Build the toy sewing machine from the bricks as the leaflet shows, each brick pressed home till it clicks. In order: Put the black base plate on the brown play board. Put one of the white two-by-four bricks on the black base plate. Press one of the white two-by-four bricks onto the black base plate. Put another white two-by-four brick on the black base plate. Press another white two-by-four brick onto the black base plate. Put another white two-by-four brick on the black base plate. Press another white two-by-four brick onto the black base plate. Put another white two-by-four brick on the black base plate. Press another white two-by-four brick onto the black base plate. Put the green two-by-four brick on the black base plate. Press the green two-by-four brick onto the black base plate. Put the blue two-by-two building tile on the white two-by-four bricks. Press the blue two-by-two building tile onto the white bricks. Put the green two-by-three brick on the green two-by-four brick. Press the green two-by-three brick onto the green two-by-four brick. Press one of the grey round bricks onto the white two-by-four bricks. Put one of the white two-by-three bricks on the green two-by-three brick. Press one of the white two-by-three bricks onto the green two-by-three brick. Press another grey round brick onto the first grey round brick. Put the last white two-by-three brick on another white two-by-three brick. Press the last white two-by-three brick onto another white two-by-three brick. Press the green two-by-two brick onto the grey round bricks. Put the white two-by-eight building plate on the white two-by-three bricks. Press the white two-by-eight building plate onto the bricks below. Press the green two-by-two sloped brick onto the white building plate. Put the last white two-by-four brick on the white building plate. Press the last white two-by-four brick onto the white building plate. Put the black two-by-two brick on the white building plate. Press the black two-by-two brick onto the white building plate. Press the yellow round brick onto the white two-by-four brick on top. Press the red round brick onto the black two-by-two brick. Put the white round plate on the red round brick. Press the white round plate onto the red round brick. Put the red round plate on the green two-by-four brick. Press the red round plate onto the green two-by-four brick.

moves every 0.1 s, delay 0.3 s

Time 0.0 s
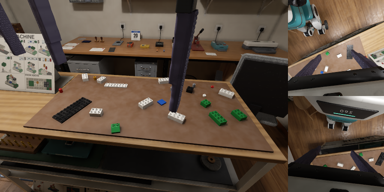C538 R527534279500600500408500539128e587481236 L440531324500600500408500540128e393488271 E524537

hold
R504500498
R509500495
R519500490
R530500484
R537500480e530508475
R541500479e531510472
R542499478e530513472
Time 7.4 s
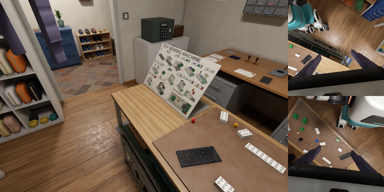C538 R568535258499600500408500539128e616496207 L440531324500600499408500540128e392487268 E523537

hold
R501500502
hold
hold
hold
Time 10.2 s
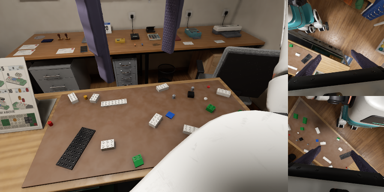C544 R499532303500600500427500432128e564493327 L388529211500600500427500432128e418485147 E457543

R496503503500507500500
R494503503500509500500e494502503
R493504504500512500500e492504505
R492506505501515500500e493503504
R492507505501517500500e493503504
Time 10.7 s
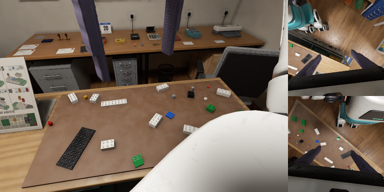C544 R498533304500600500420500440128e563494327 L388529211500600500427500432128e418485147 E457543

R490507506500518500500e492504504
R489508506500520500500e491504504
R488510507501522500500e490505505
R487511507501524500500e489506506
R486512508501526500500e488507506
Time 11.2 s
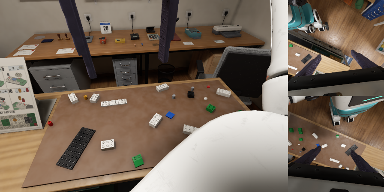C544 R493536306501600500406501466128e559495329 L388529211500600500427500432128e418485147 E457543

R486513508501528501500e488508506
R485514508501529501500e488509506
R484515508500530501500e487509506
R484517508500532501500e487510506
R484518508501533500500e486510506
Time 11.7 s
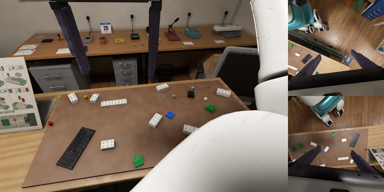C544 R485544311501600502402501520128e552500333 L388528211500600500427500432128e418485147 E457543

R484519507501533500500e485512506
R483519507501534501500e485513506
R483521507501535501500e486515506
R484522506501535501500e487515506
R484522505501536501500e486515505
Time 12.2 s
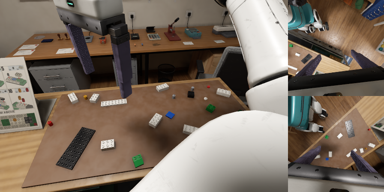C544 R477553314502600501428500569128e545504335 L388529211500600500427500432128e418485147 E457543

R484522505501536502500e487517505
R485524504501536502500e487517504
R485524504501535501500e488518504
R485524503501535501500e487518503
R486524502500535502500e490518503
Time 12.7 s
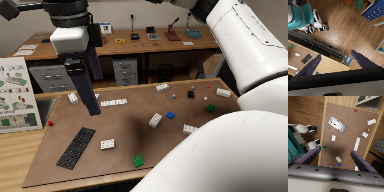C544 R467566318502600502495498600128e536515339 L388529211500600500427500432128e418485147 E457543

R487524501500534502500e489518502
R488524501500533501500e490520502
R488524500500532501500e490519501
R489523499500531501500e490516500
R490522499500530501500e492516500
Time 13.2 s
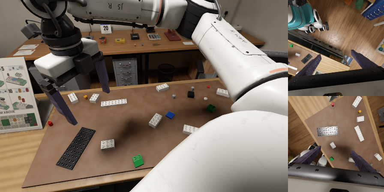C544 R459580319501600502557498582128e529525340 L388529211500600500427500432128e418485147 E457543

R491522498501529501500e493518500
R492521497500527501500e492516499
R492520497500525501500e494515499
R493519498500524501500e494516499
R494517498500522501500e495516498
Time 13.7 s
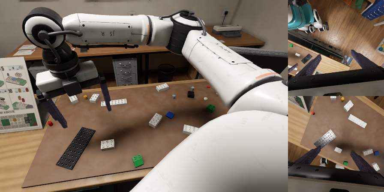C544 R454592318501600501592499538128e524534340 L388529211500600500427500432128e418485147 E457543

R495515498500520501500
R495514497500518500500
R496513497500516500500
R496511497499514501500e499512499
R497509498499512501500
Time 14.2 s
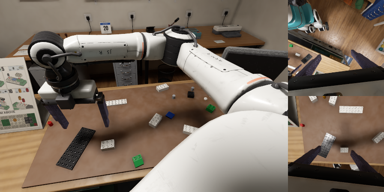C544 R451601317500600501600500498128e521541339 L388529211500600500427500432128e418485147 E457543

R498508499500510500500
R498506499500507500500
R499504499500504500500
R500502499500502500500
R500500500500501500500
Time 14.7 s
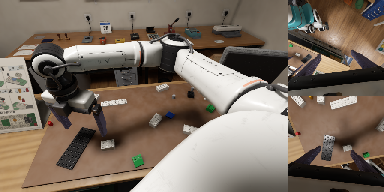C544 R449606316500600500598500478128e521545338 L388529211500600500427500432128e418485147 E457543

hold
hold
R499501500
R495505498
R489511496500500500460
R479519493500500500460
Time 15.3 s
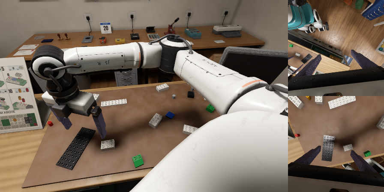C544 R449607315500600500597500475128e520546338 L388529211500600500427500432128e418485147 E457543

R473525491500500500460
R477522492
R484514495
R492507498
R498502500500500501470
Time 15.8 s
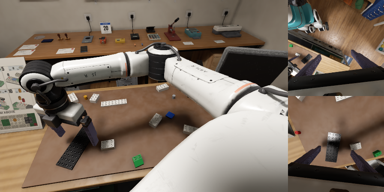C544 R439616312501600500597499475128e510550333 L388529211500600500427500432128e418485147 E457543

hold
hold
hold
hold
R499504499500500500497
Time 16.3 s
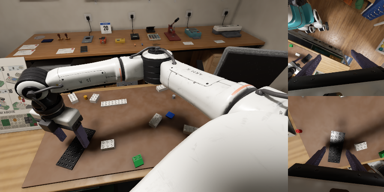C544 R437618311500600500597500475086e509551332 L388529211500600500427500432128e418485147 E457543

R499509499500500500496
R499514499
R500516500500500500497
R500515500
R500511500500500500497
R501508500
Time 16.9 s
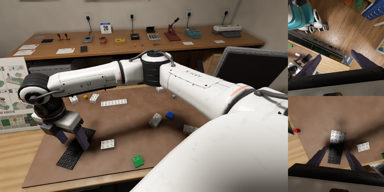C544 R436624311500600500597500475079e509554331 L388529211500600500427500432128e418485147 E457543

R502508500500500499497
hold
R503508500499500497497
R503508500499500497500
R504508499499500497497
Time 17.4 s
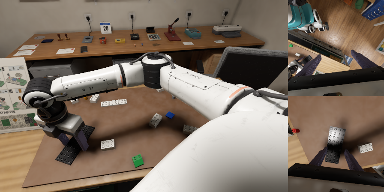C544 R435625311498600501597503475073e509554332 L388529211500600500427500432128e417485147 E457543

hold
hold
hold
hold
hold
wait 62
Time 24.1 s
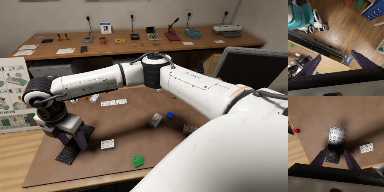C544 R435625312497600500597503475068e509554332 L388529211500600500427500432128e418485147 E457543

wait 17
R505501499499500497503
R505495500499500497519
R502492504500501498500
R498491507500502499500
R497492508500502499500
R498494508
R499497506500501500500
hold
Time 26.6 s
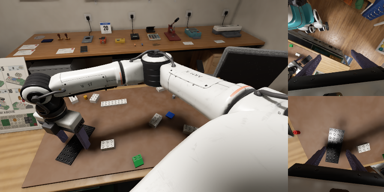C544 R436622313500600500596500473087e508552331 L388529211500600500427500432128e418485147 E457543

hold
hold
R498506500500500500497
R497512500500500500496
R498515500
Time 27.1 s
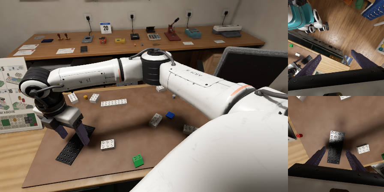C544 R435620315500600500596500472087e508552332 L388529211500600500427500432128e418485147 E457543

R499514500
R500508500500500500497
hold
R500500500500500500497
hold
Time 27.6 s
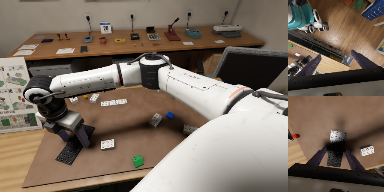C544 R434627315500600500596500472080e508555330 L388529211500600500427500432128e418485147 E457543

R500501500500500500497
hold
R500500500500500500497
hold
R500500500500500500497
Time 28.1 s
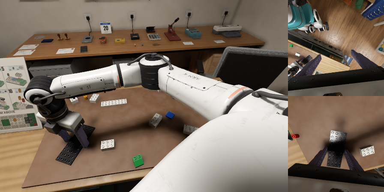C544 R434627315500600500596500472074e508555330 L388529211500600500427500432128e418485147 E457543

hold
R500500500500500500497
hold
R500500500500500500497
hold
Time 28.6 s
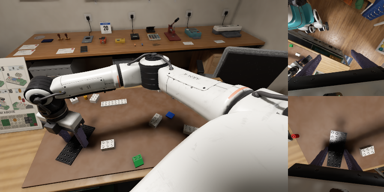C544 R434627315500600500596500472065e508555330 L388529211500600500427500432128e418485147 E457543

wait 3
R500492500500501500490
R501484501500500501490
R503480503501497501490
R506480505500493500500
R508484506500488499500
R509490508500484499500
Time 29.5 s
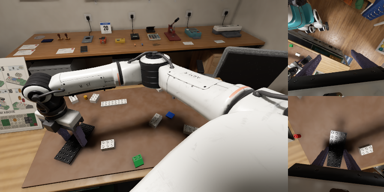C544 R435622316499600500596501472063e509552332 L388529211500600500427500432128e418485147 E457543

R511495509500482500500
R512498510500482500500
R512500511500482500500
R512501510500482499500
R512501510500482500500
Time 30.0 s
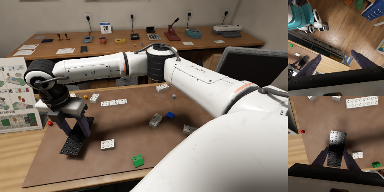C544 R440616320499600500600501499063e514549335 L388529211500600500427500432128e418485147 E457543

R512501511500483500500
R512501510500483500500
R512501510500482499500
R512501510500482499500
R512500510500482500500
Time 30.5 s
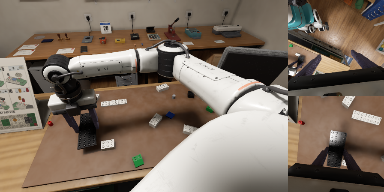C544 R446616325499600500596500529063e520549338 L388529211500600500427500432128e418485147 E457543

R512501511500482500500
R512501511500482500500
R512501510500482500500
R513501510500482500500
R512501510500482500500
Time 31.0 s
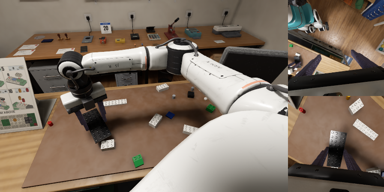C544 R452617331500600500580500560063e527548340 L388529211500600500427500432128e418485147 E457543

R512501510500482500500
R512501510500483499500
R512501510500483499500
R512501511500482500500
R512501510500482500500
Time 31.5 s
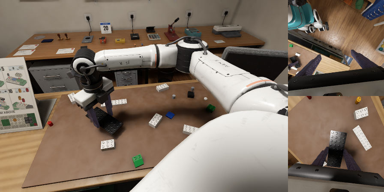C544 R459617337499600500552500586063e535548342 L388529211500600500427500432128e418485147 E457543

R513501510500482500500
R512501510500482500500
R512502510500482500500
R512504510500482499500
R510507509500482499500
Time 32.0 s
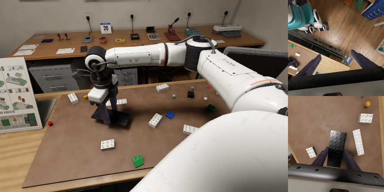C544 R466618343500600500520500598063e542547343 L388529211500600500427500432128e418485147 E457543

R508510507500484500500
R505513504500489500500
R502514502500495500500
R500511501
R500508500
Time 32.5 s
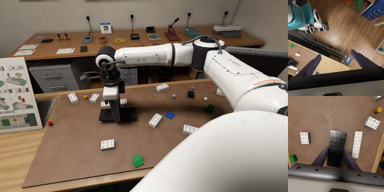C544 R472622347500600500488500599063e546549343 L388529211500600500427500432128e418485147 E457543

R500505500
R500503500
R500502500
hold
hold
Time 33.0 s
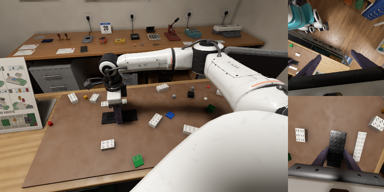C544 R472627348500600500485500599063e546550343 L388529211500600500427500432128e418485147 E457543

hold
R501501500500499500514
hold
R500501500500500500500
hold
R500501500
hold
R500499500
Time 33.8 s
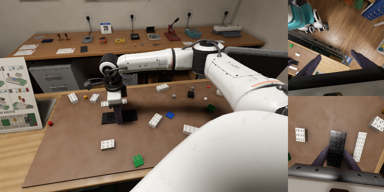C544 R472627348500600500485500599071e546550343 L388529211500600500427500432128e418485147 E457543

R501492500
R504484501
R516478505500497500500
R530477509500494500500
R542485512500492500500
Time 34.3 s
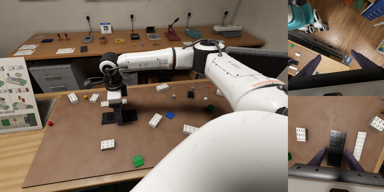C544 R473624348500600500485500599077e547549343 L388529211500600500427500432128e418485147 E457543

R549496514499490500500
R552501514499489499500
R552501514500489499500
R551500514500490499500
R551500514500490499500
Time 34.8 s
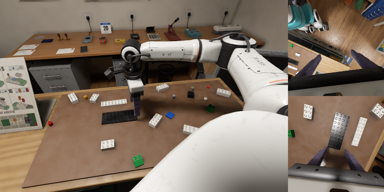C544 R495617354500600500469500595077e569545340 L388529211500600500427501432128e418485147 E457543

R551501514499489500500
R552501515499489500510
R552501515500490499500
R551501514500490499500
R551501514500489499500
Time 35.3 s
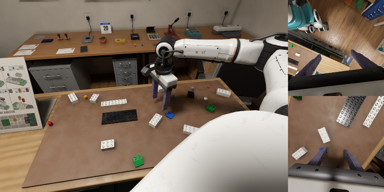C544 R523617363499600499450500587077e591542330 L388529211500600500427501432128e418485147 E457543

R552500515500489500500
R552500515500490500500
R551500514500490499500
R551501514500489499500e514498484
R551501515500489500500e512500486
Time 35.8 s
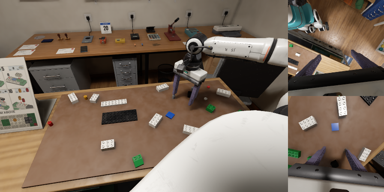C544 R549618370499600499435500576087e603539321 L388529211500600500427501432128e418485147 E457543

R551500515500489500500e510500489
R551500514501489499500
R552501514501490499500
R552501514500490499500
R550501514500490499500
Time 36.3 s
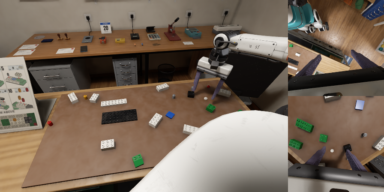C544 R577618378499600499421500562087e610538313 L388528211500600500427500432128e418485147 E457543

R547501513500490499500
R535501510500492499500
R522500506500495499500
R511500503
hold
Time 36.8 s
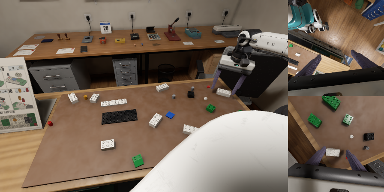C544 R605618386499600499411500545087e610537313 L388529211500600500427500432128e418485147 E457543

R500500501
hold
R499501501
R498506503501499500500
R496512505
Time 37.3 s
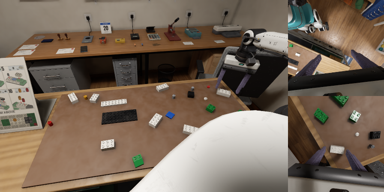C544 R608618387500600499410500543087e609537313 L388529211500600500427500432128e418485147 E457543

R497515503
R499515501
R501509500
hold
hold
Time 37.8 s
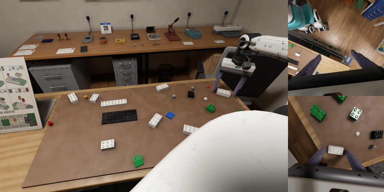C544 R607624388500600500410500543087e608538315 L388529211500600500427500432128e418485147 E457543

R500499500500500500460
R500499500500500500460
R500500500500500500460
hold
R500500500500500500460
R500500500500500500460
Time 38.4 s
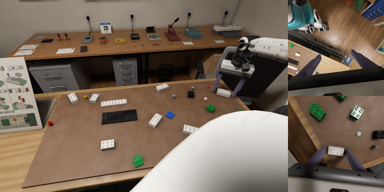C544 R607625388500600500410500543087e608538316 L388529211500600500427500432128e418485147 E457543

R500500500500500500490
R500500500500500500490
R500500500500500500490
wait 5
R499492500
R496484499
R483480495500504500500
R468481490500507500500
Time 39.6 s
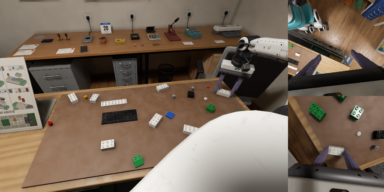C544 R607625388500600500410500543063e608538315 L388529211500600500427500432128e418485147 E457543

R457488487500510500500e507501492
R453496485500511501500
R450500485500512501500
R450501484499512501500
R449500484499512501500
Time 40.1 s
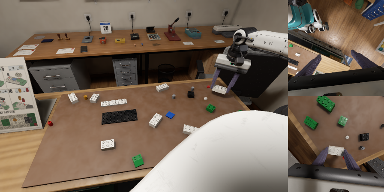C544 R592616384501600501415500553063e611537311 L388529211500600500427500432128e418485147 E457543

R449500484499512501500
R450500484500512500500
R450500485500512500500
R450500485500512501500
R450500485500512501500
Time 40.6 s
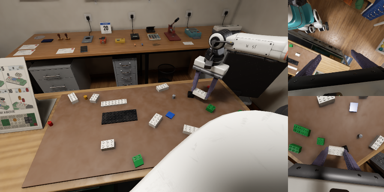C544 R564616375501600501429500571063e608538316 L388529211500600500427500432128e418485147 E457543

R450501484499512501500
R450500484499512501500
R450500485500512501500
R450500484500511500500e472504522
R449500484500511500500
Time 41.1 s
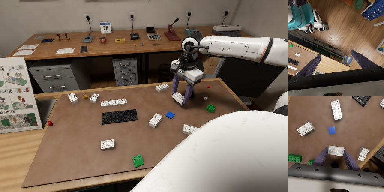C544 R537616366501600500447500585063e597541326 L388529211500600500427500432128e418485147 E457543

R449499485500512501500
R450501485500512501500
R451500485500512500500
R452500485500512500500
R455502486500511501500e462502511
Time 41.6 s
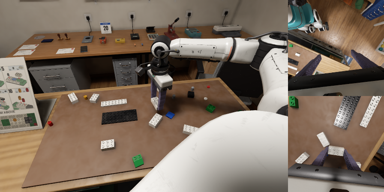C544 R509616357501600500467500595063e579544337 L388529211500600500427500432128e418485147 E457543

R470508491500507501500
R486511496500503501500
R496509499500501501500
hold
hold
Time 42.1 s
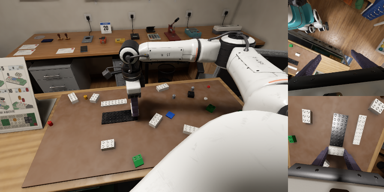C544 R488618350501600500485500599063e562546342 L388529211500600500427500432128e418485147 E457543

hold
R501503499
R501505499
R500506499500499500500
R500505500
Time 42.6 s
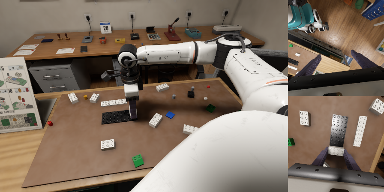C544 R487620350500600500485500599063e562546342 L388528211500600500427500432128e418485147 E457543

R501503501
R503501501
R502501500
R500501498
R497501498
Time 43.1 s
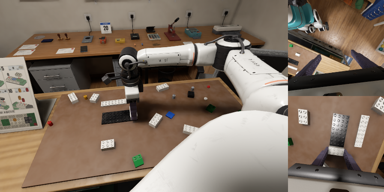C544 R488622350500600500484500599063e562547342 L388529211500600500427500432128e418485147 E457543

R495501499
R497501500
R499501501
R501502501
R501503501500500500514
